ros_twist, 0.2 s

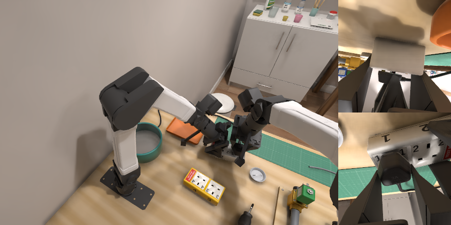R 378 2 855, 28 11 -95, -19 98 6, 49. L 356 68 823, 17 -74 -65, 98 21 1, 60. Camera -90 40 1447, 60 35 -72, 50 -87 0

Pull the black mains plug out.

right_twist: {linear: {x: 0.001, y: 0.005, z: 0.002}, angular: {x: -0.09, y: -0.11, z: 0.03}}
right_gripper: {position: 0.039}
left_twist: {linear: {x: 0.001, y: 0.001, z: 0.000}, angular: {x: 0.00, y: 0.01, z: 0.03}}
left_gripper: {position: 0.050}
